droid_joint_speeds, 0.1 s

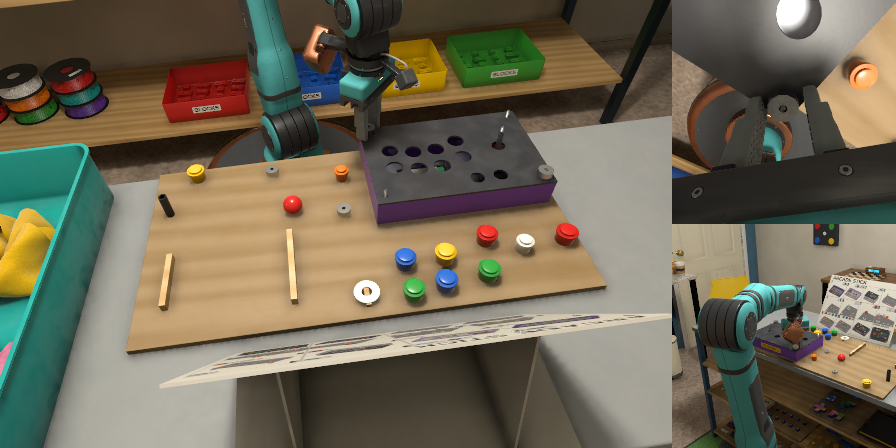R joints -3 -17 122 0 76 153, 467 29 87, 0 0 -100, 51 -86 0, 33. Camera 1073 -307 610, -61 25 -75, 45 89 -6

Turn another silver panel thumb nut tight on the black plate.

[-0.01, 0.00, -0.02, 0.01, 0.01, -2.06, 0.65]
